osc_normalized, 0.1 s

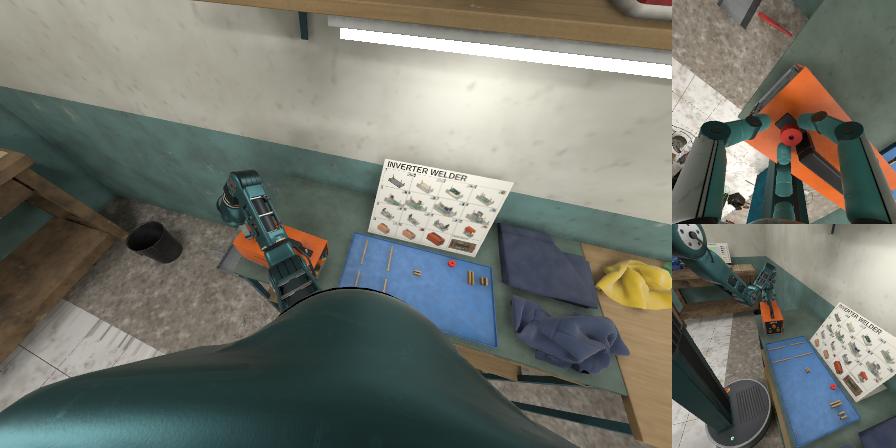R 434 382 151, 1 -1 -100, 7 -100 1, 38, tips 0 -27 152, 24 14 153, -23 13 152. Base. Camera 98 14 804, 53 10 -84, 19 -98 0

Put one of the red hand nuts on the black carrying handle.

[-0.005, 0.002, -0.005, 0.000, 0.009, 0.056, 0.58, 0.000, -0.003, -0.010, -0.010, -0.001, -0.010, 0.003, -0.001, -0.011, 0.000, 0.000, 0.000]
